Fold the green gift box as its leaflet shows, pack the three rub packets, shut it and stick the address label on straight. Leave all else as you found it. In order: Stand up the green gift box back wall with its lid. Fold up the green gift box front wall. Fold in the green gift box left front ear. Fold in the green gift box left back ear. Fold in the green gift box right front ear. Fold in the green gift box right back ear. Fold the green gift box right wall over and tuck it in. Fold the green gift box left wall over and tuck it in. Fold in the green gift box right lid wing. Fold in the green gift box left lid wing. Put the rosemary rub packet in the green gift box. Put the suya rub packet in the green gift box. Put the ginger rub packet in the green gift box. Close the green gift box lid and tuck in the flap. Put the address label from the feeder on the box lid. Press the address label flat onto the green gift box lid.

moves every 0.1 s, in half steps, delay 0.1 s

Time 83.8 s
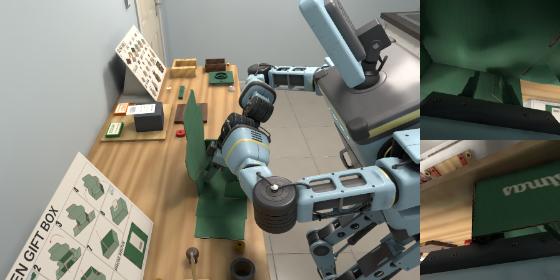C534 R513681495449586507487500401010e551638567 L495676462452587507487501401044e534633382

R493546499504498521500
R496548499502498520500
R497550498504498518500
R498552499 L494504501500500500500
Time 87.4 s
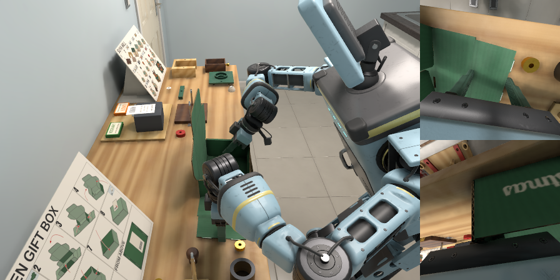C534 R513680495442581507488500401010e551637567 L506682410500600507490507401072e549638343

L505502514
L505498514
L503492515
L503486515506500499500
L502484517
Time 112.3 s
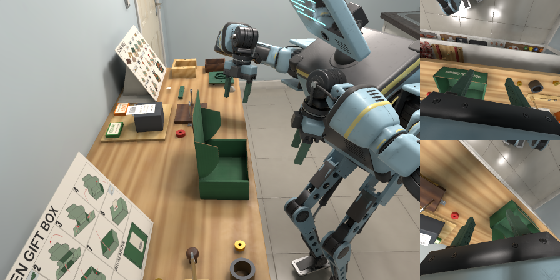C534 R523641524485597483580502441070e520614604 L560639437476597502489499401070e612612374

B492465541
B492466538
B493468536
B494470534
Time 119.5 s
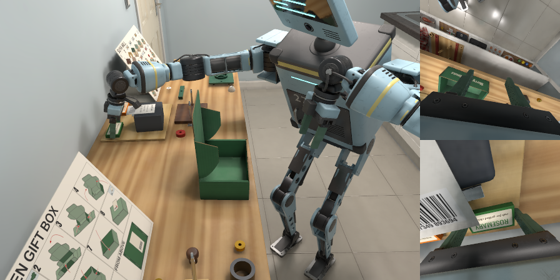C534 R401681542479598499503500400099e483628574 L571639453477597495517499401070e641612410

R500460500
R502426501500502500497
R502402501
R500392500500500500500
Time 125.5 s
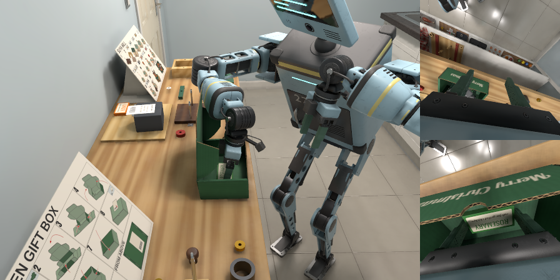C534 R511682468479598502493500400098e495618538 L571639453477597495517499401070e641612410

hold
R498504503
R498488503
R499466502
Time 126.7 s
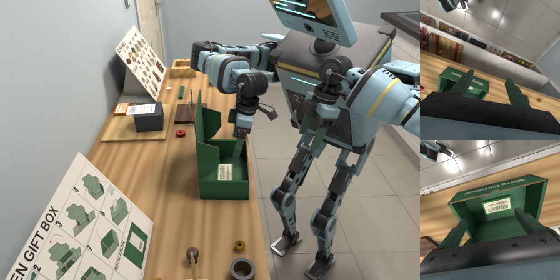C534 R521657476479598501493500400105e495604542 L571639453477597495517499401070e641612410

R527488599500500500497
R517488602501500498497
R502490602501500498497
R487490601503500500497
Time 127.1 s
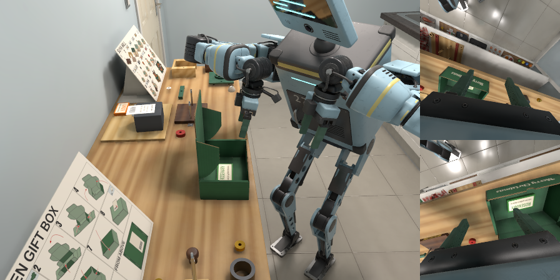C534 R526654498479598501493499400099e489602557 L571639453477597495517499401070e641612410

R466492595503500500497e480500601
R447494585501498498497
R430496577501498498497
R420500570502500501497
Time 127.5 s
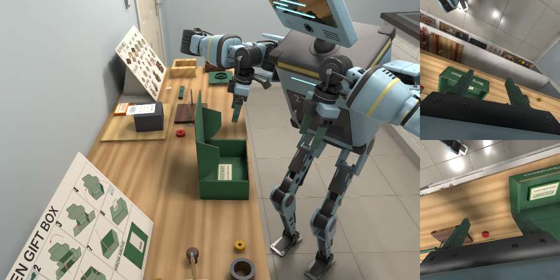C534 R520652518479598501494500400093e485603579 L571639453477597495517499401070e641612410

R417500562502500501497
R413498559502500501497
R413498559500500500497e521520594
R413500559500500500497
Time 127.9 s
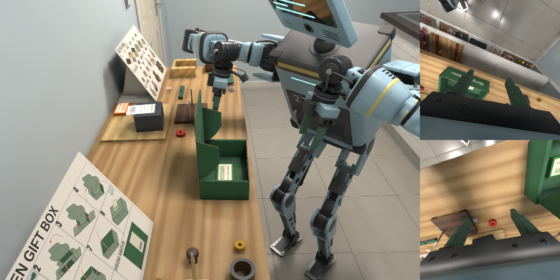C534 R502651533480598501495500400087e485610602 L571639453477597495517499401070e641612410

R415500561500498503497
R415500561500498503497
R413498559502500501497
R413498559502500501497
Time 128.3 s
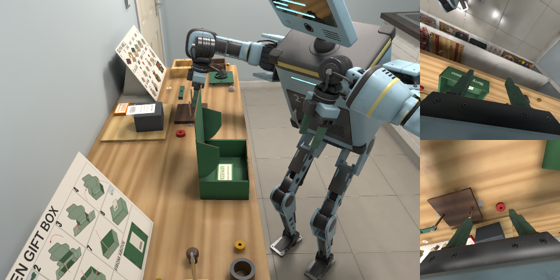C534 R483651546480598501496500400081e491615620 L571639453477597495517499401070e641612410

R416500559500498503497
R416500559500498503497
R415498561502500501497
R415500561
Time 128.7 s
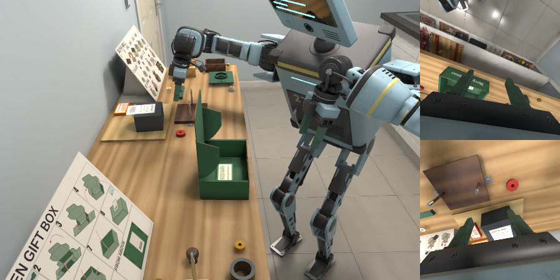C534 R464651559479598501496500400075e496618629 L571639453477597495517499401070e641612410

R416504559
R416506559
R416512559499498502500
R417522558
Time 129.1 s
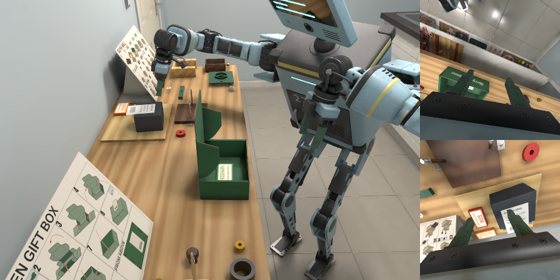C534 R446652572480598501496500400074e498620632 L571639453477597495517499401070e641612410

R422532556
R428536550502500501500
R455524528
R485508506
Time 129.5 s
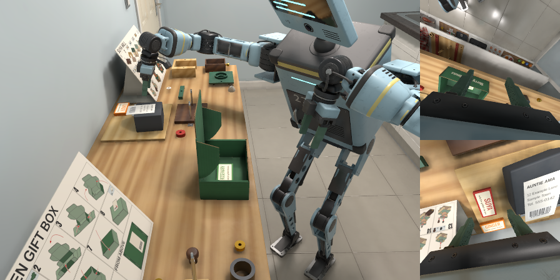C534 R429658585480598500497500400074e498621632 L571639453477597495517499401070e641612410

hold
hold
hold
R500502500
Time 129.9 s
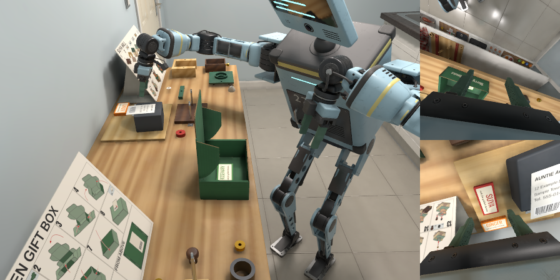C534 R427659586479598501497500400074e497621631 L571639453477597495517499401070e641612410

hold
R501504498
hold
hold
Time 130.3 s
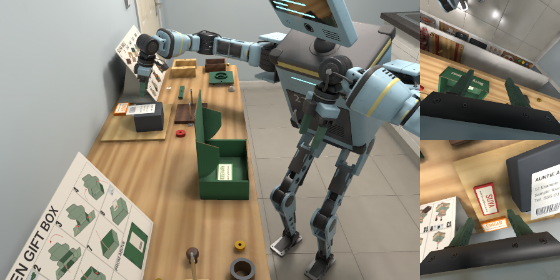C534 R427660586479598501497500400074e497621631 L571639453477597495517499401070e641612410

hold
R500534503
R501570506500498500500
R501584506
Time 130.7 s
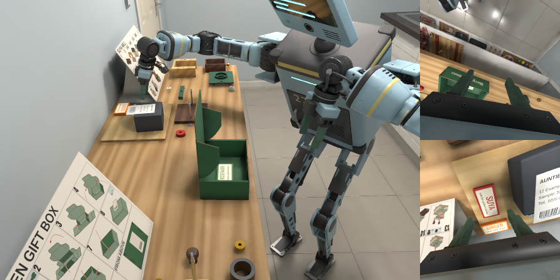C534 R427665586479598501497500400074e498622632 L571639453477597495517499401070e641612410

R500578503
R500558500
R500536500
R500516500
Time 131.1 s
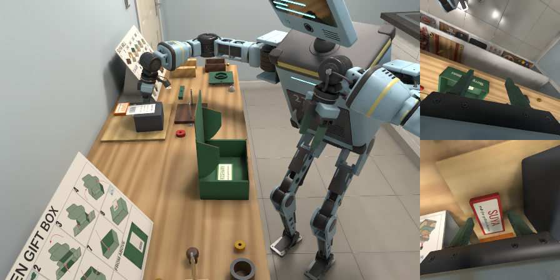C534 R427680587480598501498500400074e499624633 L571639453477597495517499401070e641612410

R500504500
hold
R500502500500500500497
hold
R500502500500500500497
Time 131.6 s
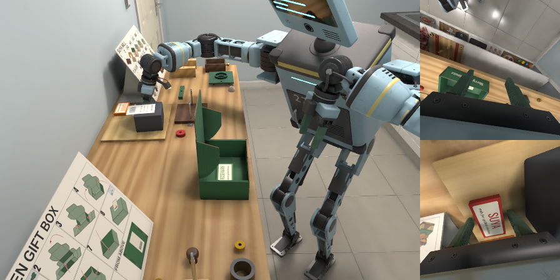C534 R427681587479598501498500400072e499624633 L571639453477597495517499401070e641612410

R500502500500500500497
R500502500499500502497
R498502499499500502497
R498502499500500500497
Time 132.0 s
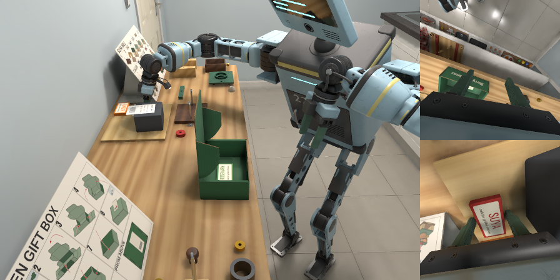C534 R427681587479598501498500400067e499624634 L571639453477597495517499401070e641612410

R498502499500500500497
R500502497498500499497
R500502500498500499497
R500502500500500500497
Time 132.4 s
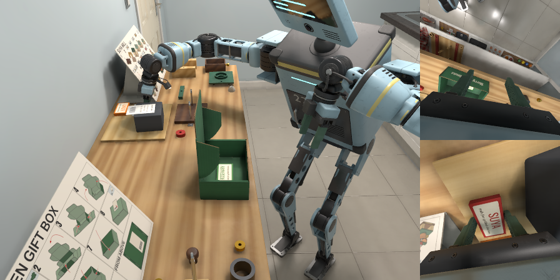C534 R427681587479598501498500400061e499624633 L571639453477597495517499401070e641612410

R500502500500500500497
R500502500500500500497
R500502500500500500497
R498502499500500500497
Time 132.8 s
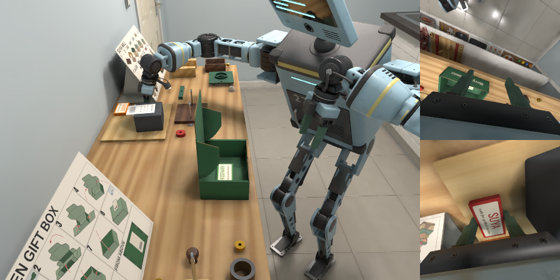C534 R427681587479598501498501400055e499624633 L571639453477597495517499401070e641612410

hold
R500502500500500500497
hold
R500492500
R500474500
R500444500499500502497
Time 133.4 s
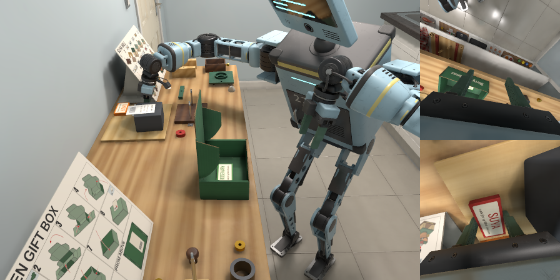C534 R427680587479598501498501400054e499624633 L571639453477597495517499401070e641612410

R500414500
R502398501
R500394500
R515406491
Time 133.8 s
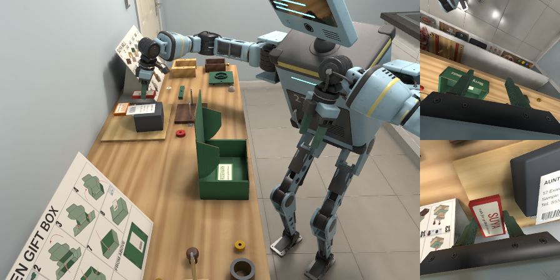C534 R427661587478598501498500400054e498622633 L571639453477597495517499401070e641612410

R539428472
R560454455
R576482445498500499500
R582500440
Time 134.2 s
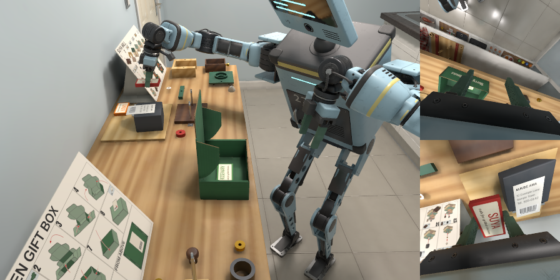C534 R437647580478598501498500400054e497620632 L571639453477597495517499401070e641612410

R586506438e500496500
R587506436e496492495
R587506436500502497500
R587508436
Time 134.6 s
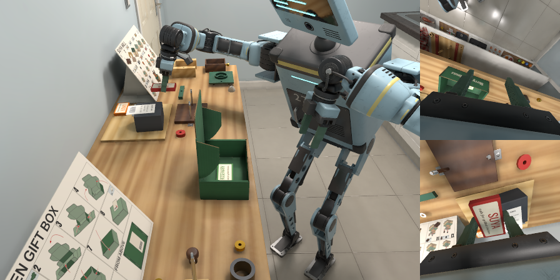C534 R455647567478598501498500400054e498619632 L571639453477597495517499401070e641611410

R586508435
R587506436
R587506436498502499500
R587506436
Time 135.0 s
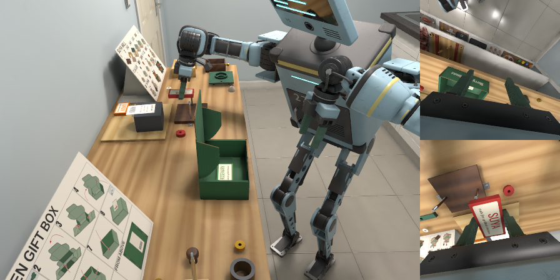C534 R474648553478598501497501400054e494619626 L571639453477597495517499401070e641611410

R586506438500500497500
R586506438500500497500e476466436 Le498500499
R586506438e478460430
R588504439e478472414
